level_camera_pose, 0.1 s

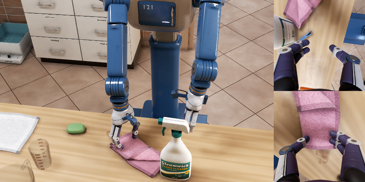R -89 1089 973, 9 98 -20, -75 -7 -66, 54, tips 0 -36 146, 12 35 147, -12 35 147. L 133 997 968, -21 98 -3, 11 6 99, 53, tips 0 36 145, 12 -35 147, -12 -35 146. Camera 1113, -3 66 75, 100 5 0
R478772493509598480425493434054t500500500i500500500m500500500 L533749492479598497511506599053t500500500i500500500m500500500

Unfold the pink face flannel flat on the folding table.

R475773494510597480428493431054 L533749492479598497511506599054t500501500
